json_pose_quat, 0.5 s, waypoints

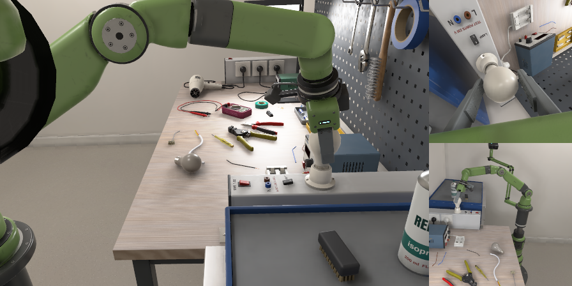R 559 -286 1020, 41 4 -91, 72 60 35, 68. Camera 18 -557 1305, 61 67 -43, 72 -69 -4
{"arm": {"position": [0.559, -0.286, 1.020], "rotation": [0.177, 0.432, 0.877, 0.113], "gripper": 0.068}}

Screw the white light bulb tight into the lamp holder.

{"arm": {"rotation": [0.208, 0.205, 0.950, 0.109]}}
